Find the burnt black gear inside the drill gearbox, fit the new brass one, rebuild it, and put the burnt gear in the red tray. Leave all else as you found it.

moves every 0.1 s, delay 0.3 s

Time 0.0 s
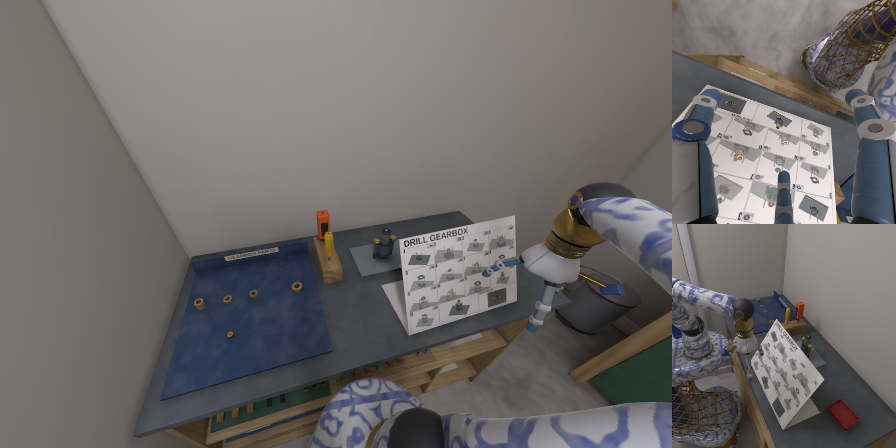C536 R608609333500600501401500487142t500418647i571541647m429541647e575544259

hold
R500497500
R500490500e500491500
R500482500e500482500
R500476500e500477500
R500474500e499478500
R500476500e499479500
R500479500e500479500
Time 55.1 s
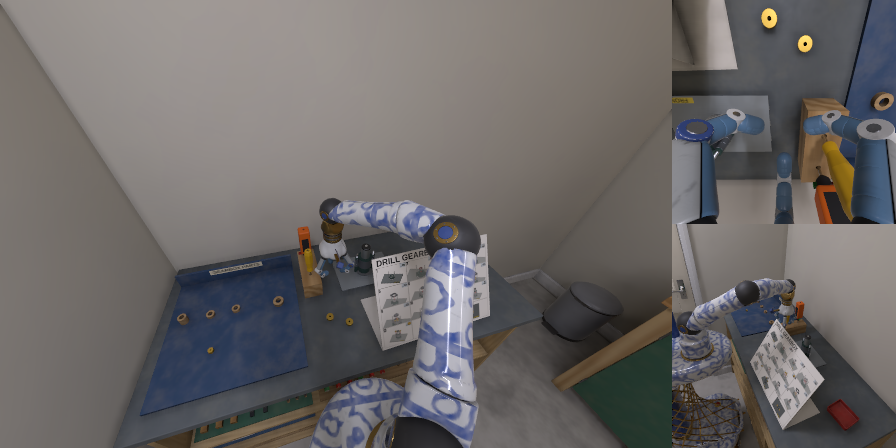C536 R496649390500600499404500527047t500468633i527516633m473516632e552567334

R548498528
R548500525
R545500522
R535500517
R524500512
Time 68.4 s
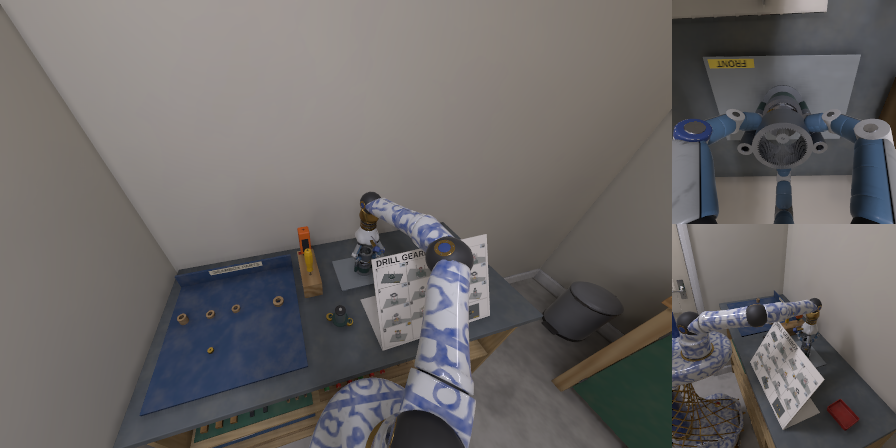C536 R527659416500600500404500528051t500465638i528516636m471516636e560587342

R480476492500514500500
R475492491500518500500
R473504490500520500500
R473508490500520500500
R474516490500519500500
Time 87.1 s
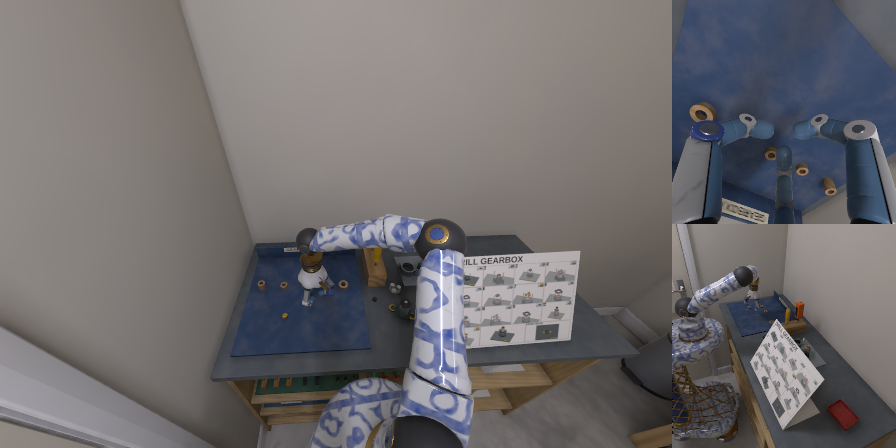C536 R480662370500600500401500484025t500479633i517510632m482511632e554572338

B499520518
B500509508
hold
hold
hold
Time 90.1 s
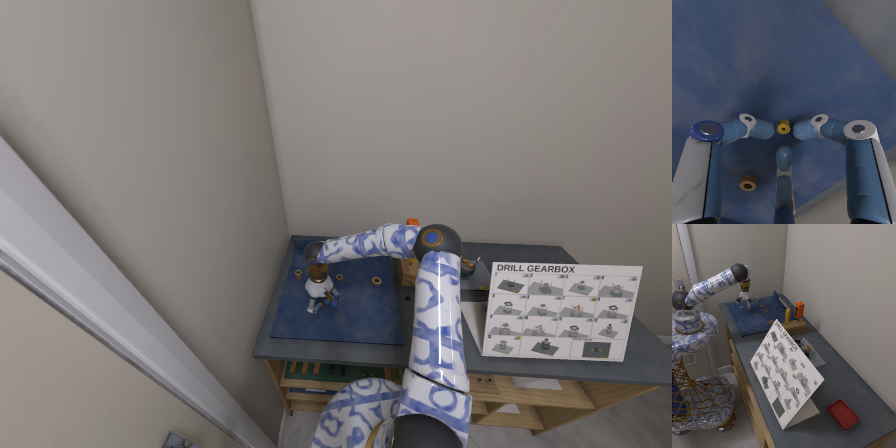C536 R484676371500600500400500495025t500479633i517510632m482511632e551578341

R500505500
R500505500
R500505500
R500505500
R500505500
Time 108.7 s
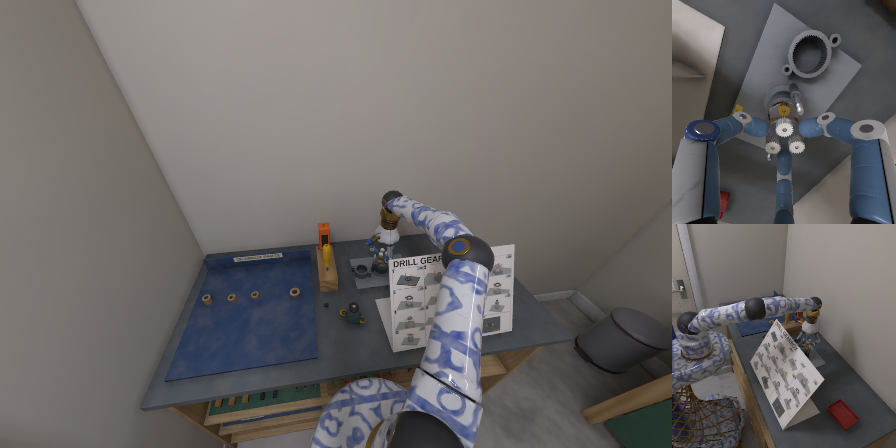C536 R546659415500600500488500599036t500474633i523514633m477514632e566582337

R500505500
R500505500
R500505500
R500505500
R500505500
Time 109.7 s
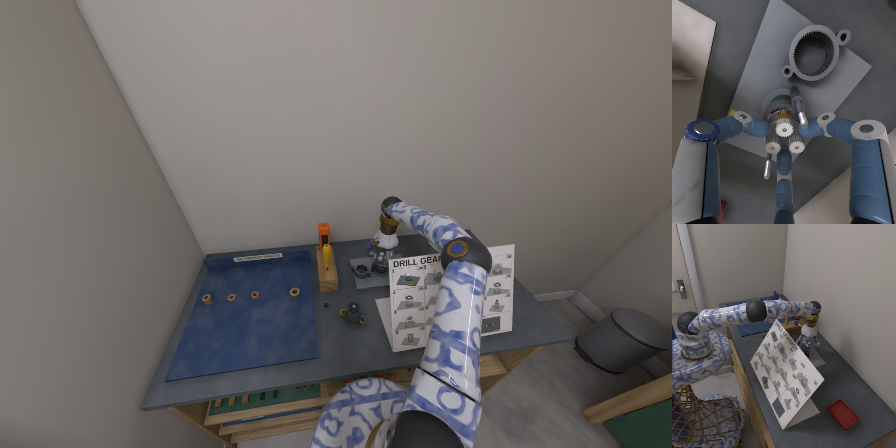C536 R546665415500600500488500599036t500474633i523514633m477514632e567585338

R500500500
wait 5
R501500499
R501499497
R501499496
R500500497
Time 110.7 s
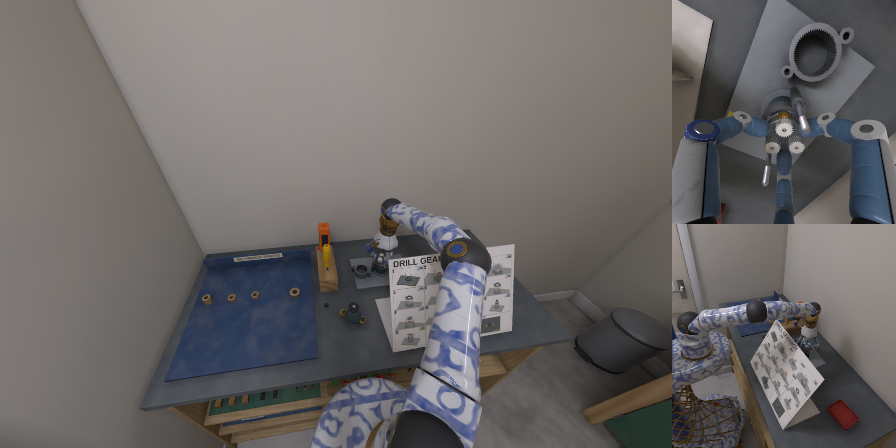C536 R546666415500600500488500599036t500474633i522514633m477514632e567585338

hold
R500499501
R499500503t500502499i497500499m504499499
Rt500501500i499500500m501500500
Rt500499500i501500500m499500500
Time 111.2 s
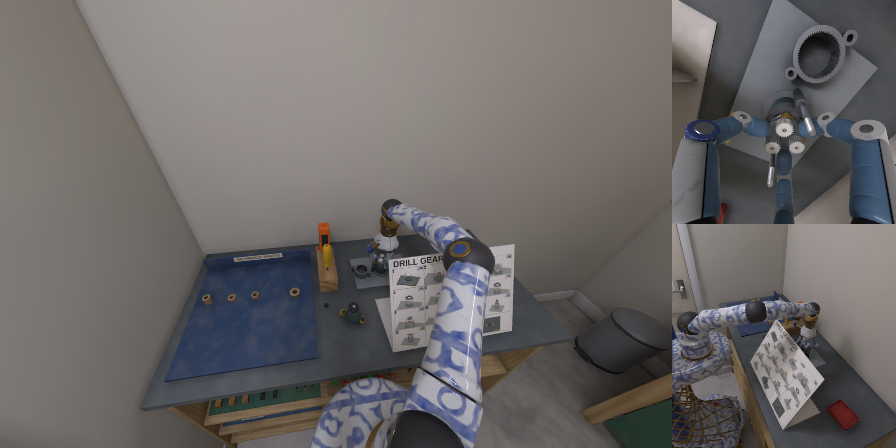C536 R546666414500600500488500599036t500474633i522514633m477514632e568584337

Rt500498500i501501500m499501500
Rt500497500i502501500m498501500
Rt500497500i503502500m497502500
Rt500496500i504502500m496502500
hold
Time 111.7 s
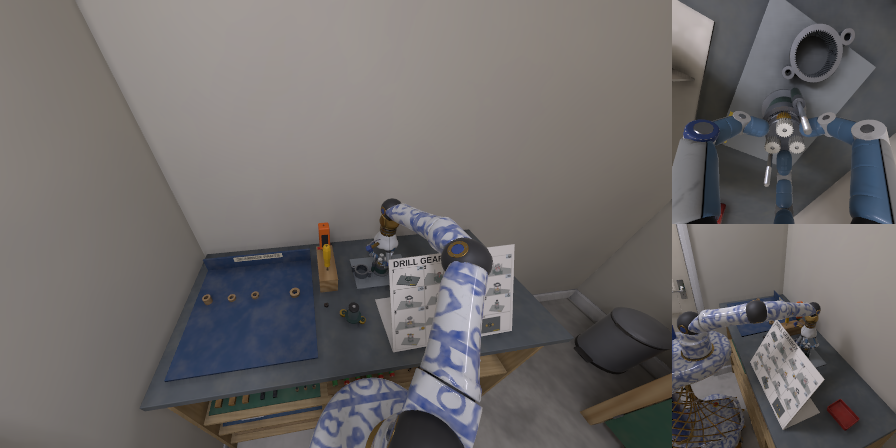C536 R546666414500600500488500599038t500473633i523514633m476514633e567585338

hold
Rt500499500
R500498500
R500490500
R500481500
R499469499500499500500
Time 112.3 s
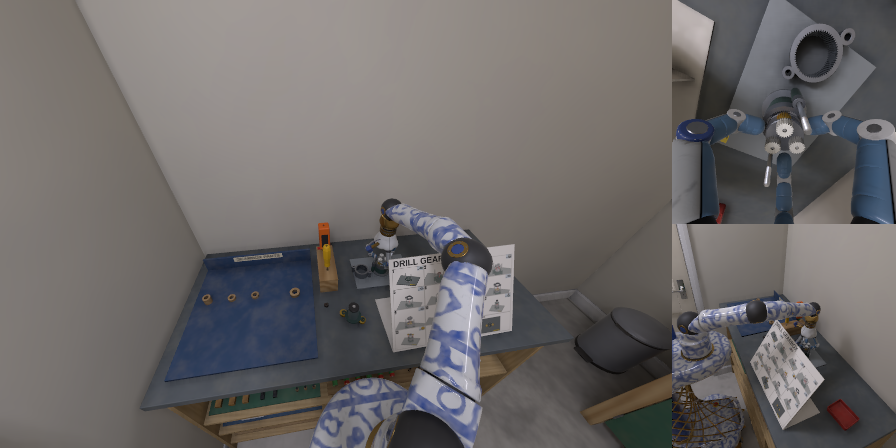C536 R546666414500600500488500599047t500469633i527516633m472516633e567585338

R497462499500497500500t500498502i503501503m497501503
R489472497499492500500t500494506i506503507m494503507
R480491495499486500500t500494507m495503507
R475508495499483500500t500496504
R475517495500482500500
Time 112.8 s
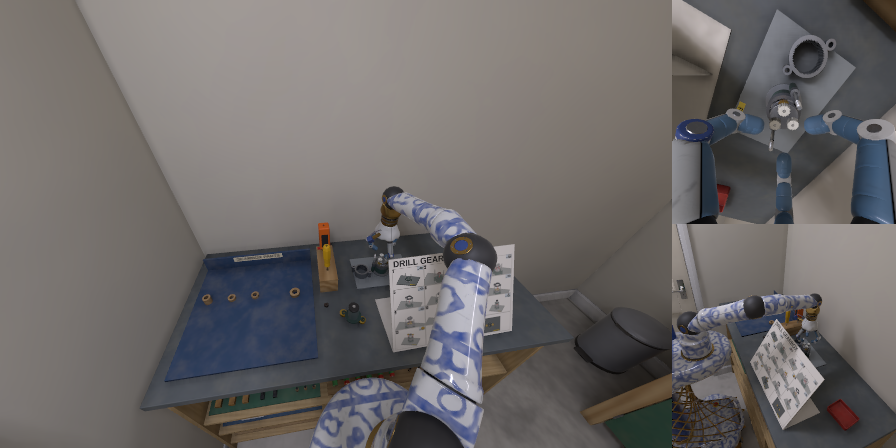C536 R545652414500600501485499599050t500467634i529517635m471517634e566580336

R475522494500482500500
R476522495500482500500
R477522495500483500500
R479522495500485501500t500499501
R486521496500490501500
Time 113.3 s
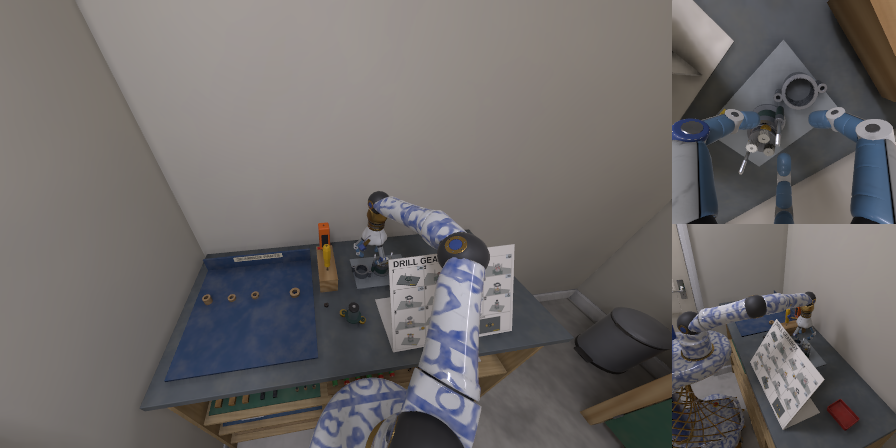C536 R533659411500600500456500590060t500462639i533520640m466519640e564581337

R493518498500495500500
R498510499
R499504500
hold
hold
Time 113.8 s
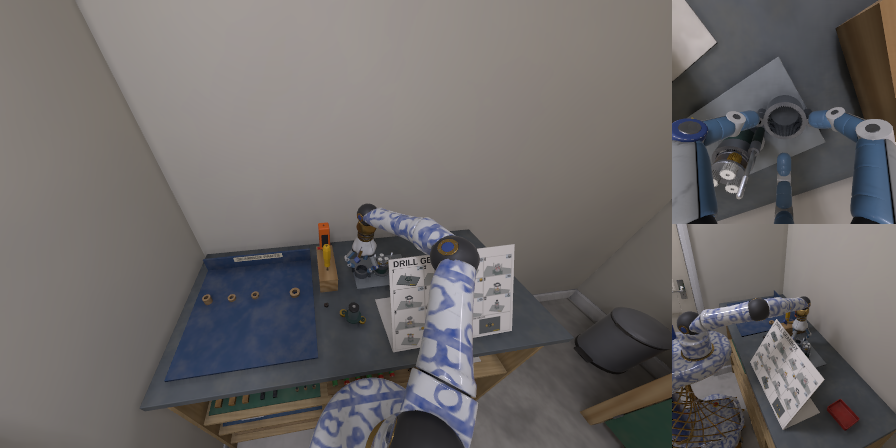C536 R525669410500600499440501580061t500461640i533519640m467519640e562586340

R500507500
R499515500
R499519500500501501500
R499518500
R500515500
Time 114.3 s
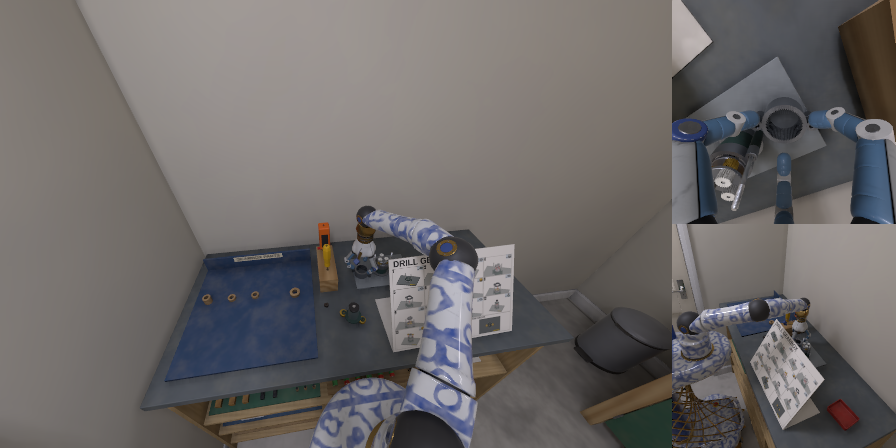C536 R525672410500600499440501580061t500461640i533519640m467519640e562587341

R500511500t500502498i498498497m503498497
R500507500t500505494i496497494m504497494
R500504500i496497494m504498494
R500502500t500503497i499500498m501499498
Rt500502503i497498501m503498501
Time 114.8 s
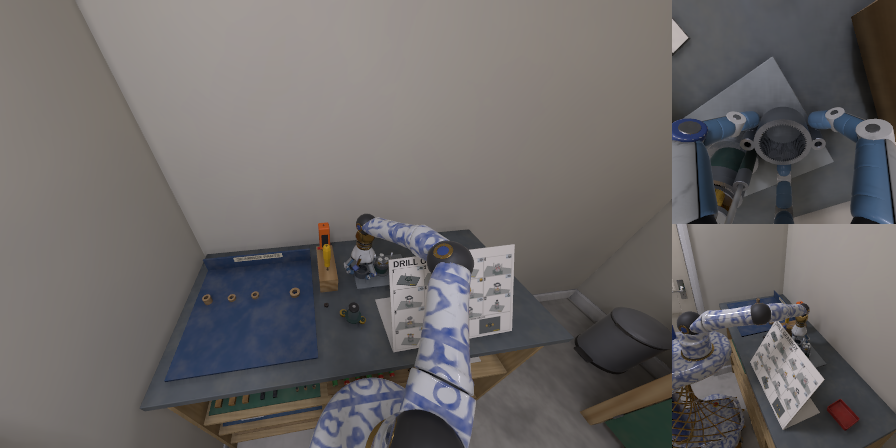C536 R525679410500600499440500580058t500463639i532518638m468518639e562591342

Rt500504503i493496500m507496500
R500498500t500507501i490494498m511494498
R500490500t500507498
R500478500
R500462500t500507497
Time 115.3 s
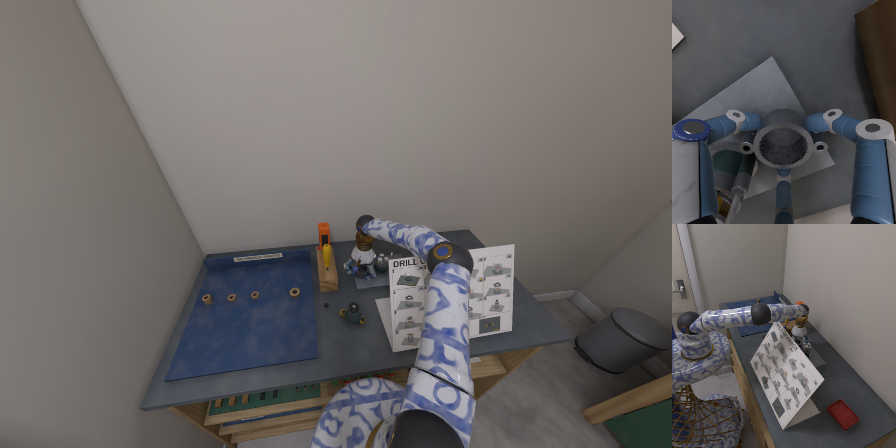C536 R525680410500600500440500580052t500465639i529517636m471517637e562592342

R501450500500499500500m509494496
R505445501500496500500
R511449502500493499500
R519466504500488500500
R524484505500483500500
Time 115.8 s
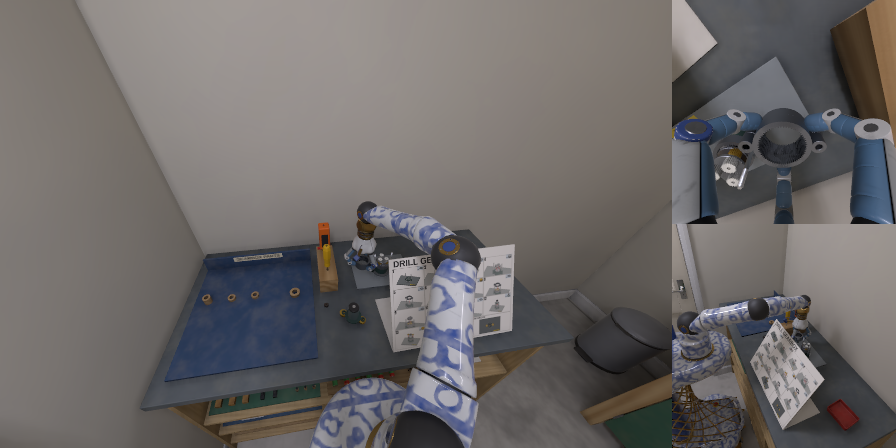C536 R525663410499600500439500580051t500465639i529516636m471517637e562585340

R528496506500480500500
R528499506500480500500
R526500506500481500500
R525500506500482499500
R519500504500486499500
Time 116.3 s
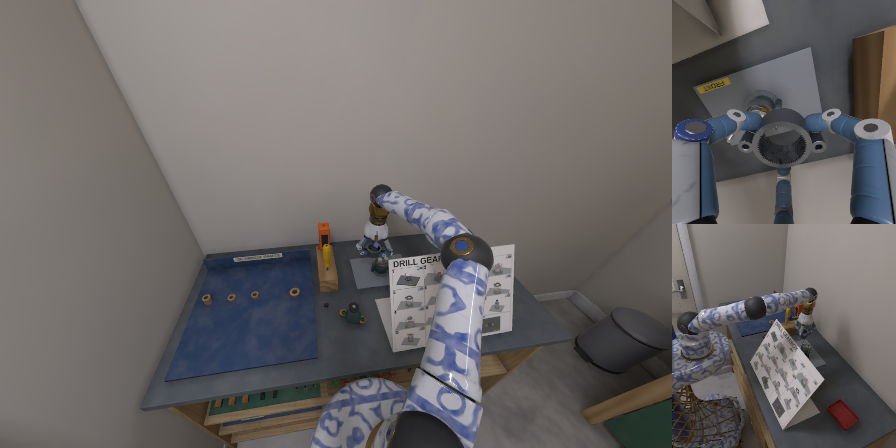C536 R536652412499600500420499560051t500465639i529516636m471516637e565581337

R513500503500491500500
R507500501500495500500
hold
hold
hold
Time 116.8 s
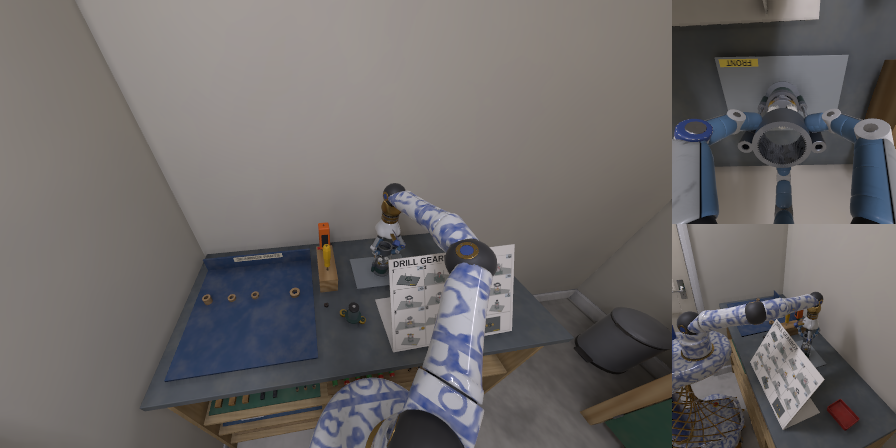C536 R546652415499600500408499539051t500465639i529516636m471516637e569585337

R499500500t500508497m508495497
R498502500500501499500
R498504500
R499504500
R500504499
R500505499
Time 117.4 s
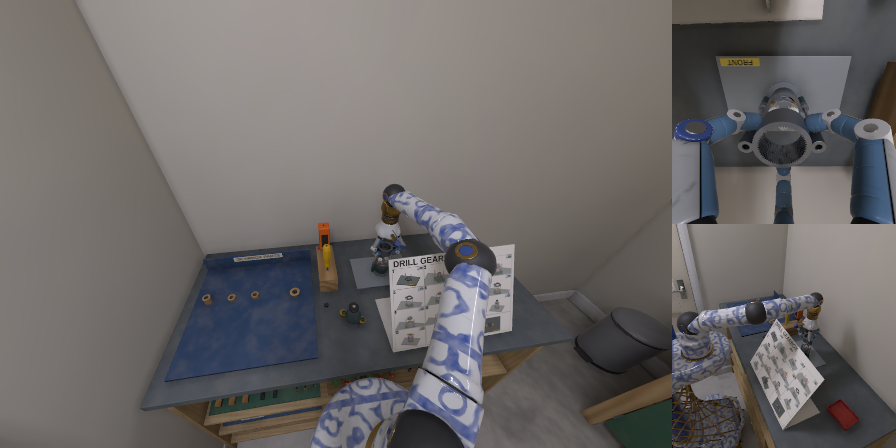C536 R546653415500600500408500538051t500465639i529516636m471516637e569585337

R500505500
R500505500
R500504500
R500505500
R500505500
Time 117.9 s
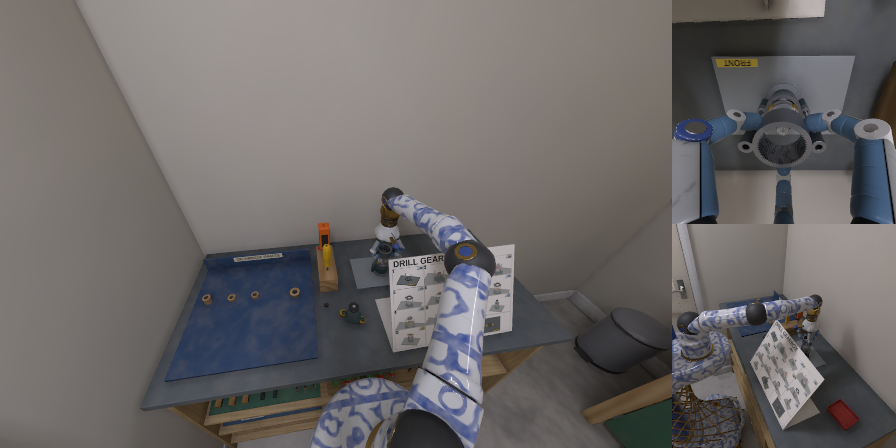C536 R546656415500600500408501538051t500465639i529516636m471516637e569586337

R500505500
R500505499
R500505499
R500505500
R500505500
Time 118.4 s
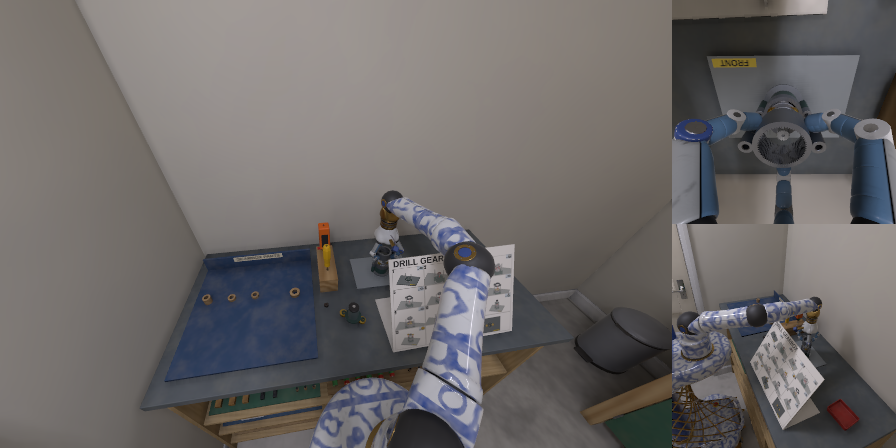C536 R546659415500600500408501538051t500465639i529516636m471516637e569588338

R500505500t500509496i492496498m508494497
R500504500
R500504500
R500505500
R500505500e499499500
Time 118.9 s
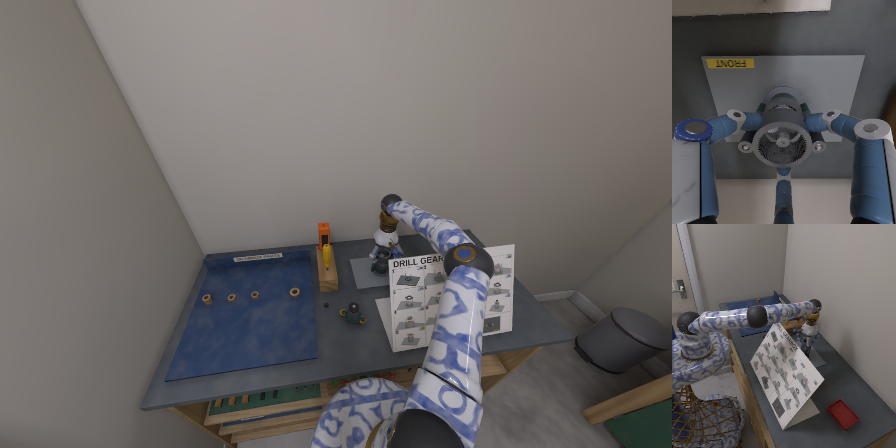C536 R546662415500600500408501538051t500465639i529516637m471516637e570589338

R500505500
R499505500
R499505500
R500505500
R500504500
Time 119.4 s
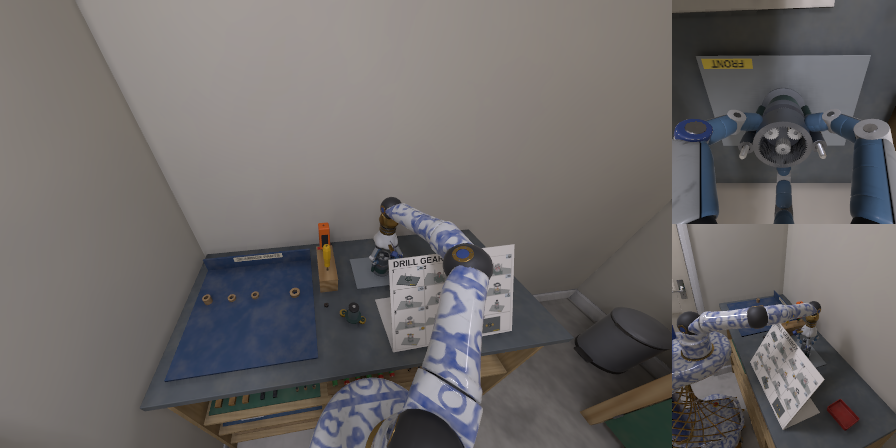C536 R546665415500600500408501538051t500466639i529516637m471517637e570590338

R500503500
hold
hold
R500500500t500507497i494497498m506496498
Rt500502499i498499499m502498499
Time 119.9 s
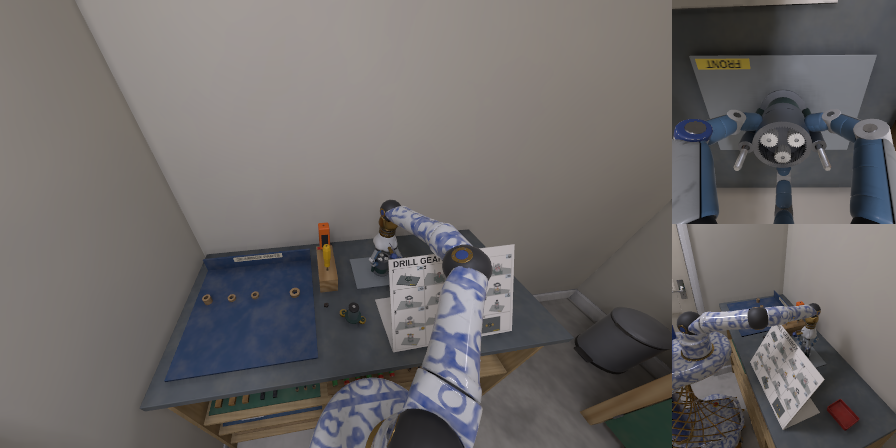C536 R546668415500600500408500538051t500466639i529516637m471517637e570591338

Rt500499501i500500501m500500501
Rt500499502i501501502m499501502
Rt500499502i502501503m498501503
Rt500498503i502501504m498501504
hold
Ri500500501m500500501
R500499500t500500499i501501500m499500500
R500490500t500499499m499501499
R499479499i502501500
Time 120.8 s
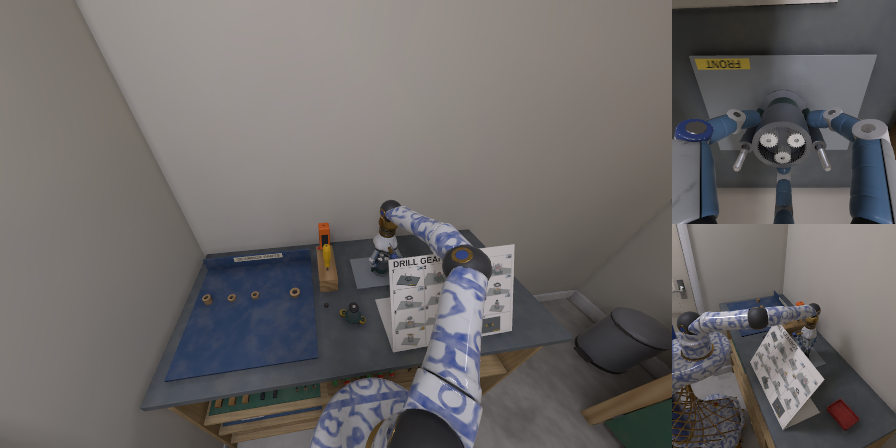C536 R546668415500600500408501538059t500462643i532518642m467519642e570591338

R497465499m499501500
R493455498500501500500t500501498i499500497m501499497
R484452496500503500500t500505493i497498494m504498494
R476453494500505500500i496498494
R468456493500505500500i496498494m504498494
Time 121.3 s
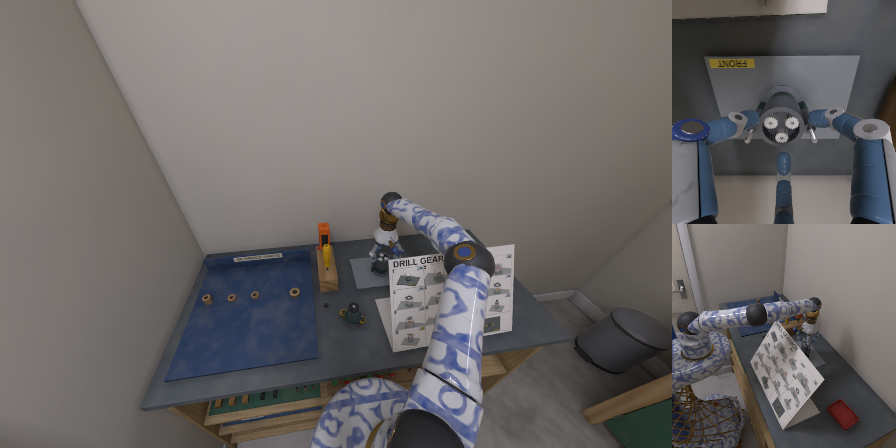C536 R545657414500600500408500539061t500461642i533519641m466519641e569587337

R464459492500506500500
R463461492499506500500t500501499
R463461492499506500500t500502498
R463461492500506500500t500502499i499499499m501499499
R462462490500507500500t500502501i495497498m505497498
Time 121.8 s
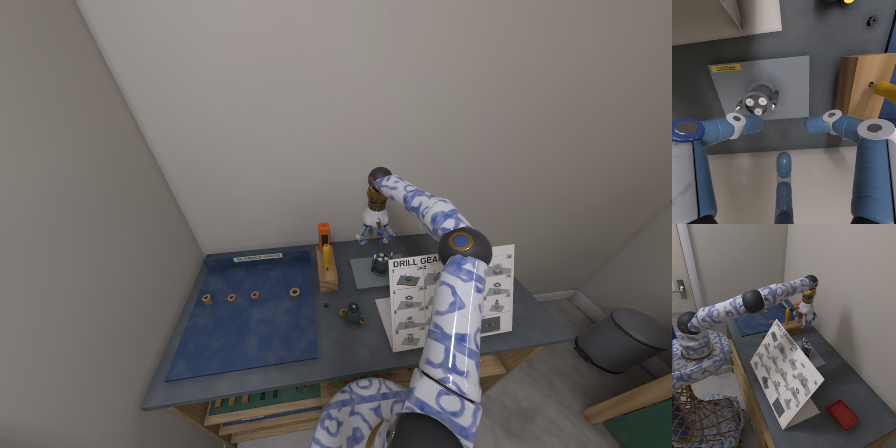C536 R530634411501600501412500547049t500466635i528516633m472516633e562576336

R462465484500508501500t500501499i500499500m500500501
R464472477500509501500i501501501m499501501
R475490466500510500500
R487510458499510500500
R499526456499508501500e525480472
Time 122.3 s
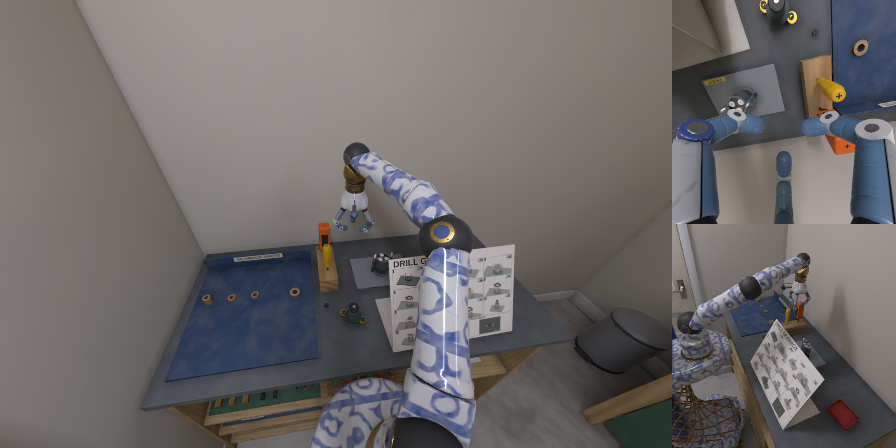C536 R511615405500600501418500558044t500469633i526514632m474515632e550567335

R507534458499507501500e526483472
R510537460499507501500
R511538461499507501500
R511539461499506500500
R511538461499506500500
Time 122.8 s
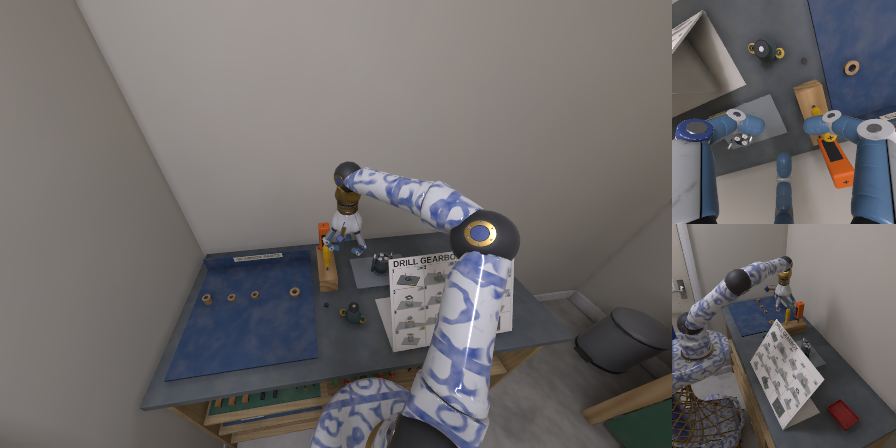C536 R507624385501600501429500570047t500469632i527516633m473516633e557557323

R510541465499505501500
R509544471499504501500
R505546481499503500500
R503545490500502500500
R501537496
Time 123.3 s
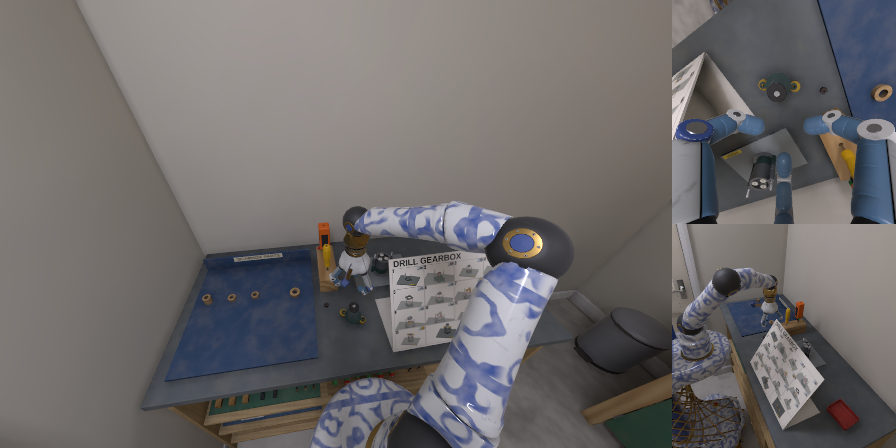C536 R512645366500600501437500577047t500469632i527516633m473516633e565552312

R501525499
R500513500
R500504500
hold
hold
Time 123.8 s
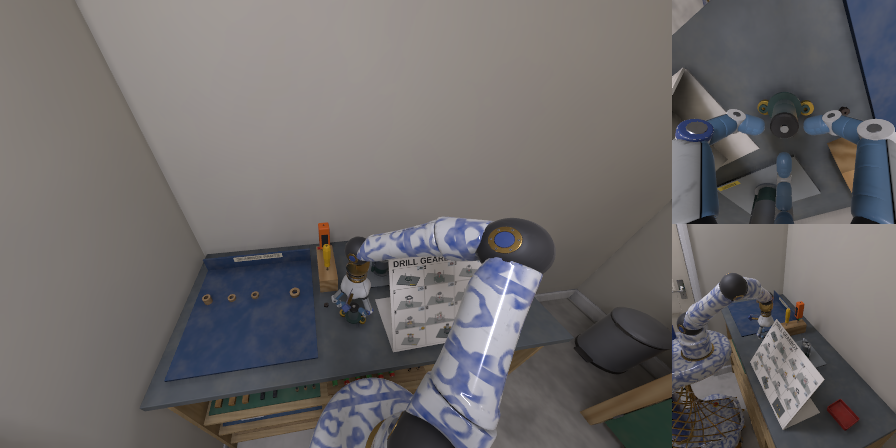C536 R513664361500600500438500579047t500469632i527516633m473516633e566557317

R499509500500501500500
R498518500500502500500
R499523500
R500523499
R500518500
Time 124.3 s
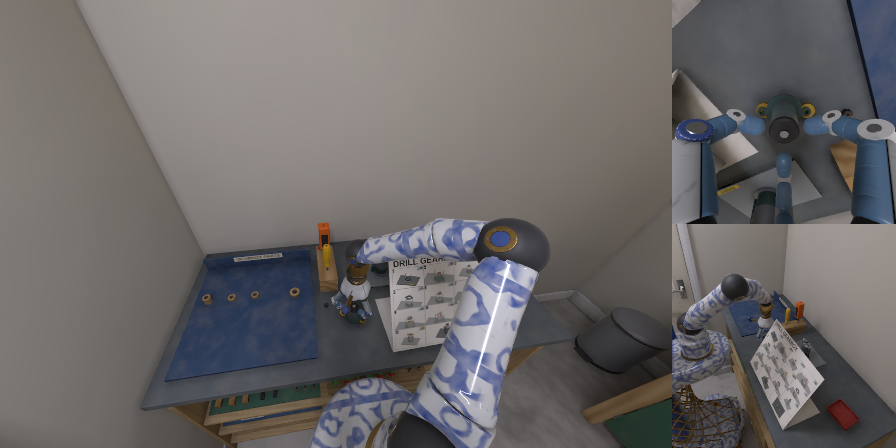C536 R513667361500600500439500579047t500469632i527516633m473516633e566558319

R500512500
R500506500
hold
hold
Rt500502500i497498500m503498500
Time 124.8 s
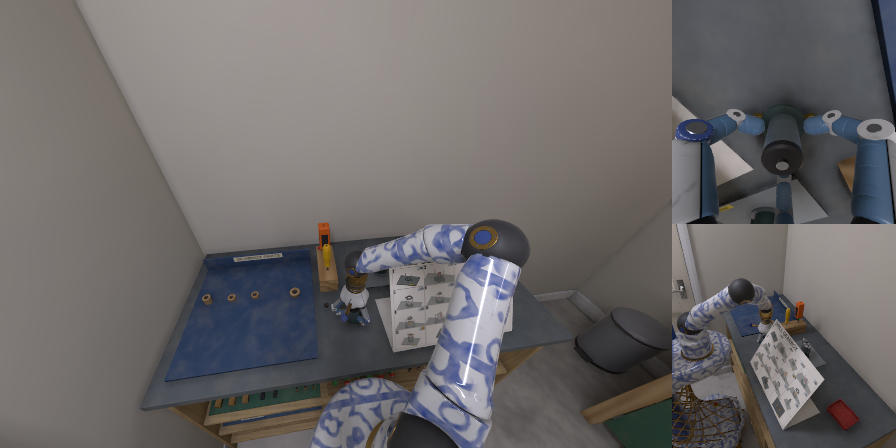C536 R513676361500600500440500580047t500469632i527516633m473516633e565562324

Rt500507500i493495500m507496500
Rt500510501i491494500m509494500
Rt500506501i495497500m505497500
Rt500499500m501499500
Rt500503496i494497495m507496495
Rt500508494i488493492m513492491
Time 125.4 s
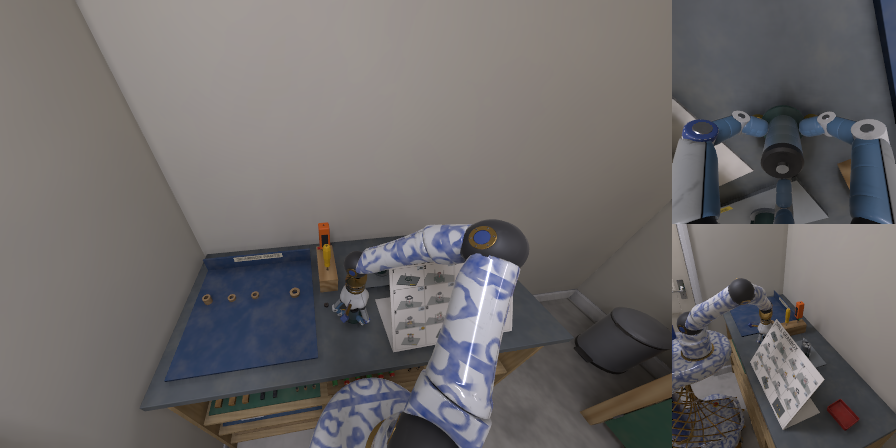C536 R513676361500600500440500580034t500475633i522512633m478513633e565563324

Rt500509495i488493492
hold
hold
R500498501
R501491505500499500500
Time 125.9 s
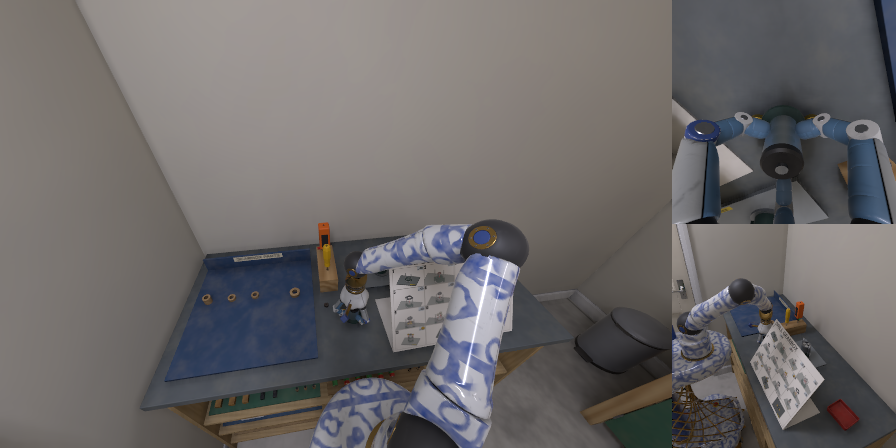C536 R513676361500600500440500580030t500476632i519511632m480512632e565563324

R501483511500497500500
R502473521500494500500
R504465530500492500500t500509495m512492492
R504460535500491500500t500510495i487493492m514491491
R504459536500491500500t500512494i486492491m515490490
R504460536500491500500t500512493i485491490m516490489
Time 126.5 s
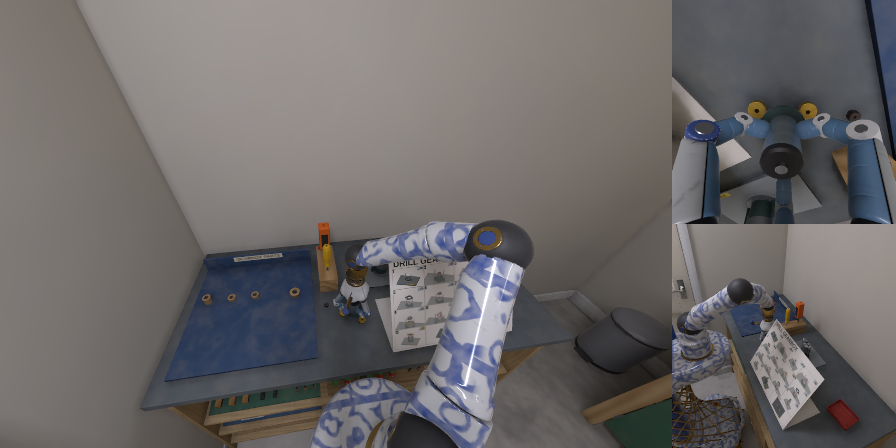C536 R513670366500600500436500577030t500476632i519511632m480512632e566562323

R505460536500491500500
R509461536500491500500
R513464537500490500500
R522468537501490499500
R529473535501490499500
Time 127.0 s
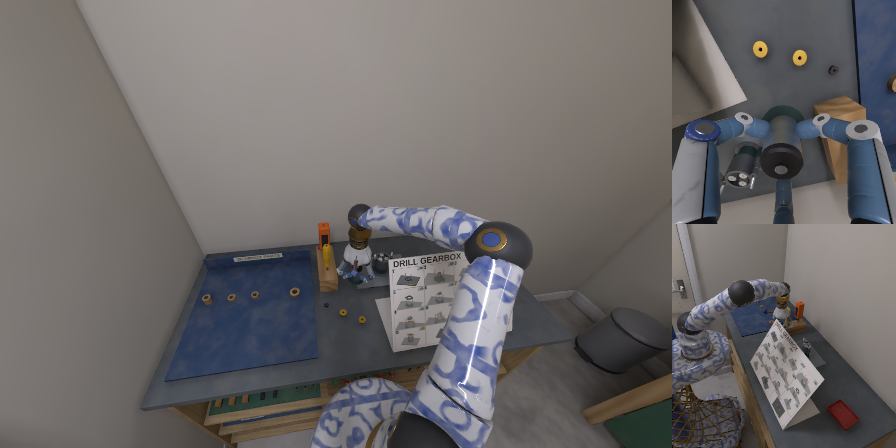C536 R516649384500600500424500566030t500476632i519511632m480511632e566564324

R536479533501490499500
R540485531500490500500
R543493530500491500500
R542503527501492499500
R531520519501494499500
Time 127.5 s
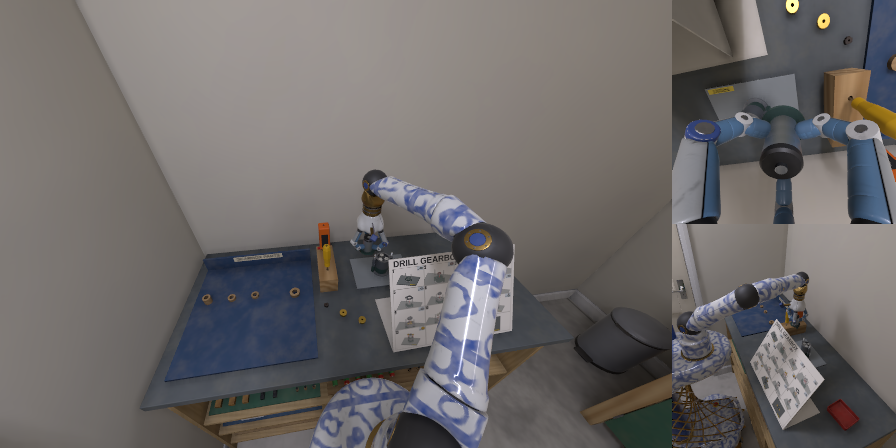C536 R528633403499600500414500551030t500476632i519511632m480511632e564569330

R518535511501496499500
R508535505
R502525502
R500512500
hold
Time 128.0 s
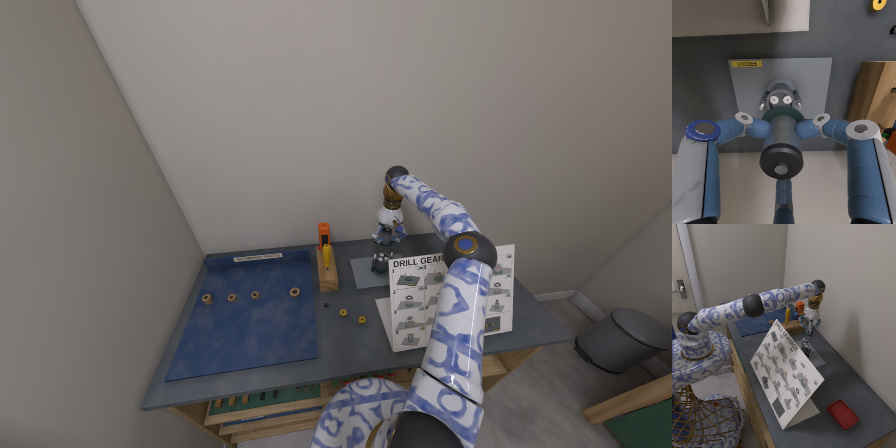C536 R546639414499600499408500539030t500476632i519511632m480511632e566579336

hold
hold
R499501500
R499503499
R499504499
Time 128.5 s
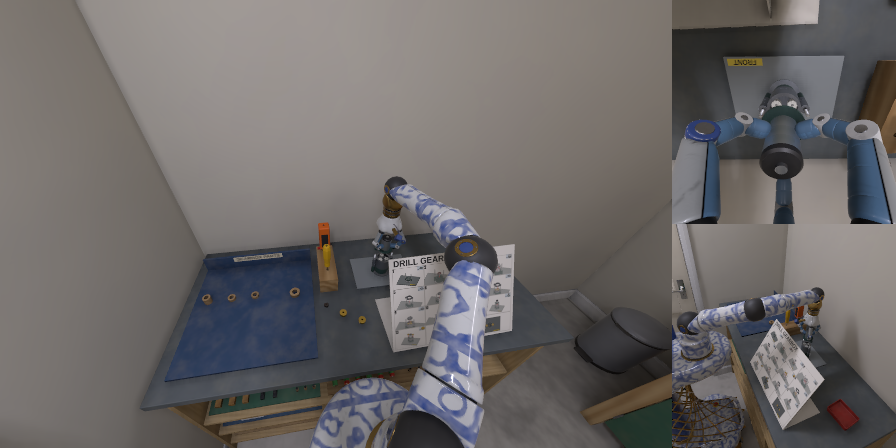C536 R546646415500600500408500539030t500476632i519511632m480511632e567582336

R499504500
R500504500
R500505500
R500505500
R500504500
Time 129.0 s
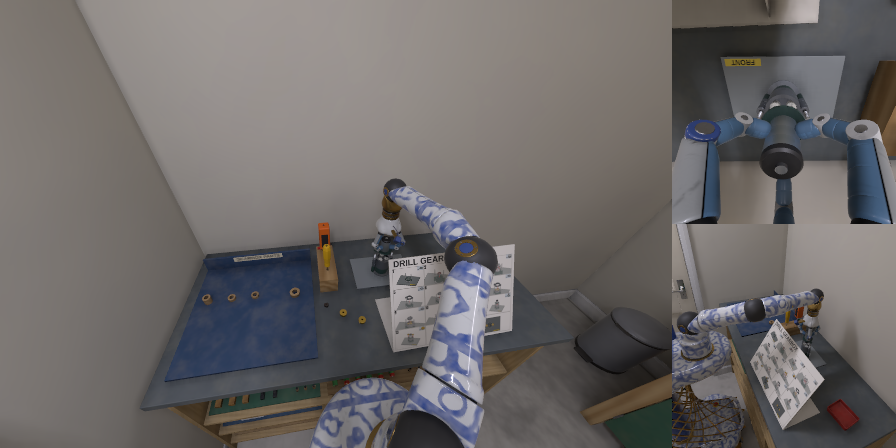C536 R546648415500600500408500539030t500476632i519511632m480511632e568582336

R500504499
R500504499i486491491m516489489
R500504500
R500504500
R500505500
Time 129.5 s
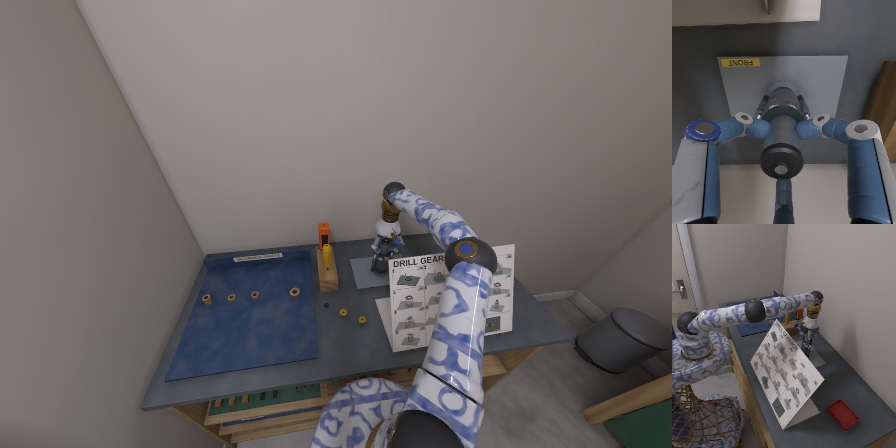C536 R546651414500600500408500539030t500476632i519511632m480511632e568583336

R500505500
R500505500
R500505500
R500505500
R500504500
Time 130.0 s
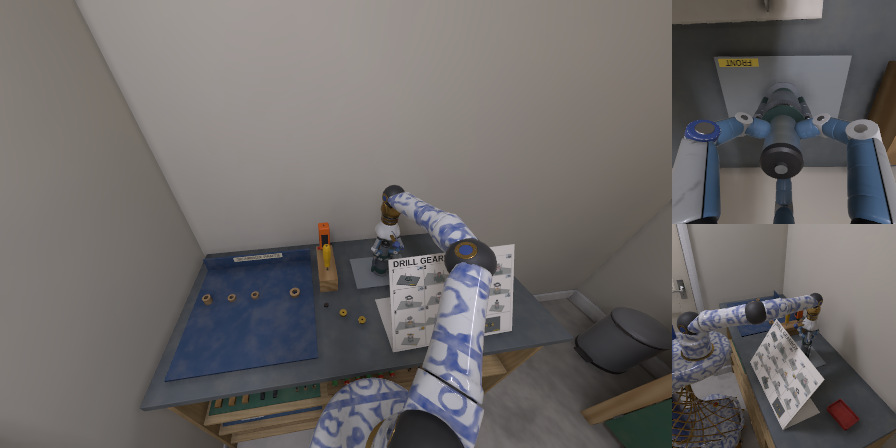C536 R546654415500600500408500539030t500476632i519510632m480511632e569585337

R500504500
R500504500
R500505500
R500504500
R500503500
